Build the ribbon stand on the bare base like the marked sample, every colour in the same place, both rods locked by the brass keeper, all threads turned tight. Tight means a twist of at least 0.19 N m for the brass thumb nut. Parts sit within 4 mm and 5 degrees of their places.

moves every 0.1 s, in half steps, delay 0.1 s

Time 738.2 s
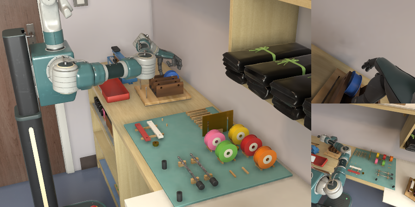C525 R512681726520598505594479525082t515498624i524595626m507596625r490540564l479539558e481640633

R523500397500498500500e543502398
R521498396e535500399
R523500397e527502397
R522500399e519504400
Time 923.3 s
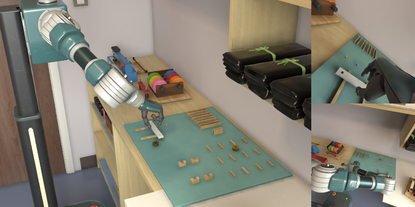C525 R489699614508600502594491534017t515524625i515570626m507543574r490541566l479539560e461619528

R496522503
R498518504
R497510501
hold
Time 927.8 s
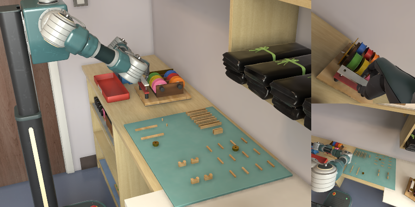C525 R476685710506600500597494525008t515530624i515562625m507545562r490542556l478542551e469638622

hold
hold
R498502499
R496504498500502500500
R496508498
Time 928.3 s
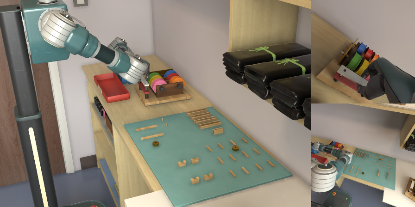C525 R476686710506600501597494525008t515530624i515562625m507545562r490542556l478542551e469638622

R496508500501502498500
R496508500
R496506498t503514496r500501500
R498506499
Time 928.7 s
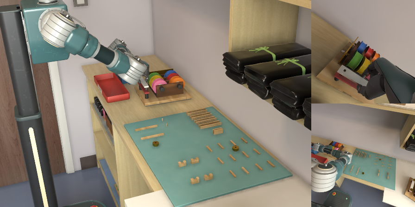C525 R476687709507600501597493523008t515530624i515562625m507545562r490542556l478542551e468639622

R500504500
R499506502
R497510501
R498500499t501513496
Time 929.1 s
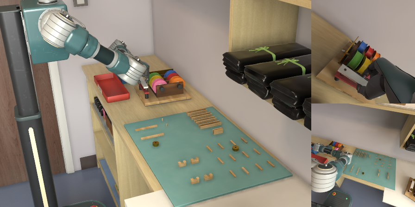C525 R476688709507600501597493523008t516530624i515562625m507545562r490543556l478542551e468639622

hold
hold
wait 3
R497496501
R497494501
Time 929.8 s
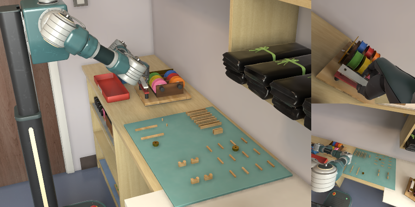C525 R476688709507600501597493523008t516531624i515562625m507545562r490543556l478542551e468639622

R497492501
R498492499
R498494499498498499500
R498496499496496500500
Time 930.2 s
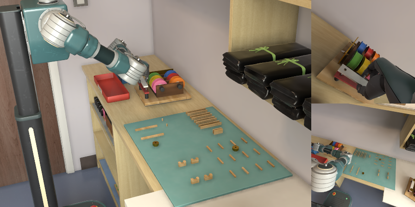C525 R476687709507600501597493524008t516531624i515562625m507545562r490543556l478542551e468639622

R498498499496496503500
R498498499496496503500
hold
hold
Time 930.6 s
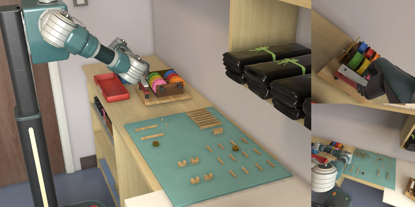C525 R476686709506600498596495527008t516531624i515562625m507545562r490543556l478542551e469638622

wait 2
R497502501501500498500
hold
R498504499504498497500
R498504499
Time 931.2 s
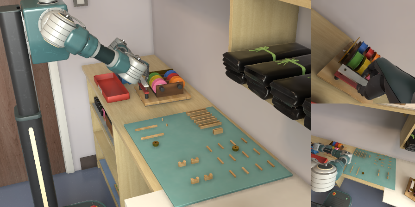C525 R476687709507600499596494527008t516531624i515562625m507545562r490543556l478542551e468638622

R498504499t500513496i502487496
R498504499
R498506499
R500508500
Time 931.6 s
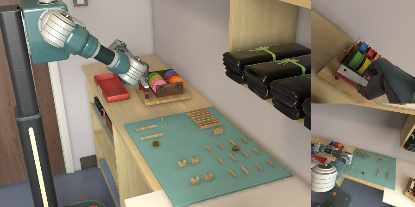C525 R476688709507600500596493528008t515531624i515562625m507545562r490543556l478542551e468639621

R500510500
R498510499
R497510501
R497510501
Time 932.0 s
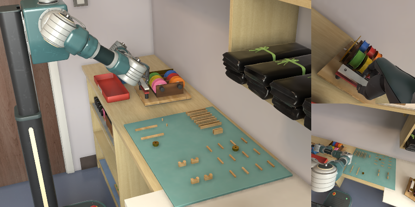C525 R476690709507600500596493528008t515531624i515562625m507545562r490543556l478542551e468640621

R498510499
R498510499
R498512499
R498510499
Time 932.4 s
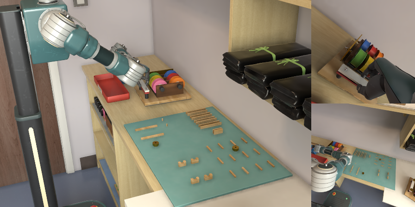C525 R476692709507600500596493528008t515531624i515562625m507545562r490543556l478542551e467640621

R498498499
hold
hold
hold
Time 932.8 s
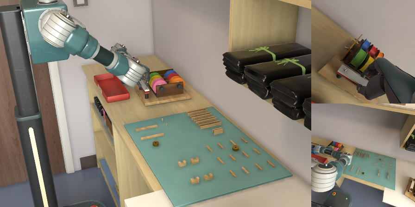C525 R476692709507600500596493528008t515531624i515562625m507545562r490543556l478542551e467641621

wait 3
R498502499
R498502499500502500500
R498502499
R497502501
R497502501503502499500
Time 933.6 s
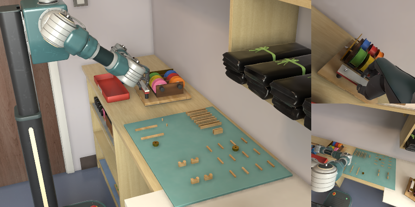C525 R476693709507600500596493527008t515531624i515562625m507545562r490543556l478542551e467641621

R498502499
hold
R498500499
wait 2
Rt500507498i501493498
Rt500501500i500499500
Rt500499500i500501500
Rt500499500i500501500
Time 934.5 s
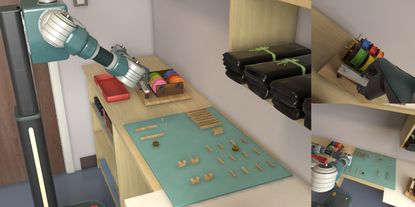C525 R476693709507600501596493526010t515529624i515564626m507545562r490543556l478542551e466641621

Rt500498500i500502500
Rt500497500i500502500
Ri500503500
Rm500499504r500499502l500499501
Rm500498507r500500504l501498505
Ri500501500m499499509r500499503l500498504
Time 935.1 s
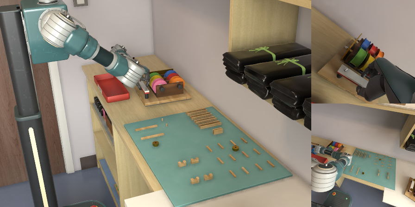C525 R476694709507600501596493526014t514526624i515568626m507544565r490542557l478541551e466641621

R497490501r500498506l500500504
R498470499m500501504l500499504
R498456490500496500500t501496500i500503500m500500502r500500503l501499504
R501454471498486499500m500500502r500500502
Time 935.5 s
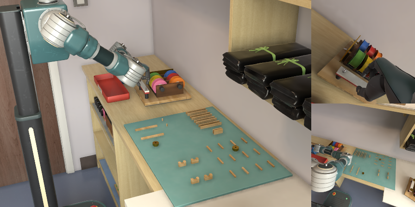C525 R476689709507600501596493526015t514526624i515569626m506543572r490540564l478539557e467641621

R505466451498476499500r500500502l501500502e541484440
R507488434500468500500t500499500e543486414
R507504425499464502500e538488398
R506508422497462501500e533484396
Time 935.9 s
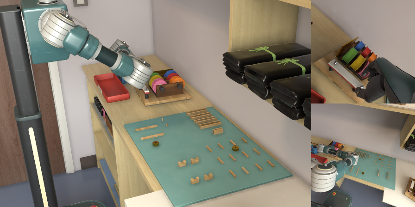C525 R477684698507600502589493544020t515522624i515571626m506543574r490541566l479539560e475638609

R506508422497462501500e527478395
R505508424497464501500e521472396
R505510424497464501500
R507508425499462502500
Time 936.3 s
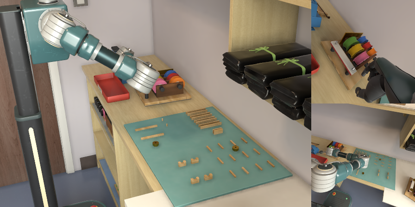C525 R479686681506600502574494567020t515522624i515571626m506543574r490541566l479539560e481633586

R507508425499462502500
R506508427497464501500
R506510427497464501500e499446414
R507508425497462501500
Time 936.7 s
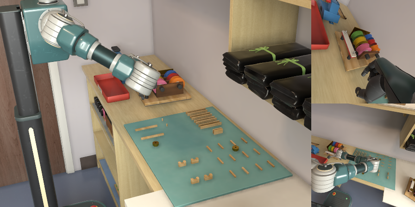C525 R481688664505600502552495585020t515522624i515571626m506543574r490541566l479539560e481625564

R507508425497462501500
R507510425498462504500
R507510425498462504500
R506508427497462501500e498424461
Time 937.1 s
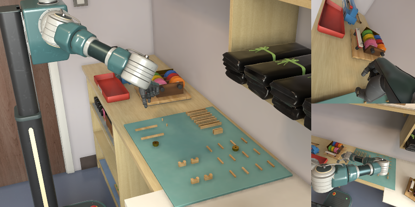C525 R483690647503600502525497597020t515522624i515571626m506543574r490541566l479539560e480613548

R504508430497464501500e505420478
R504506439497470501500e511418492
R501506449499472502500e522412518
R503506454497476501500e523422525
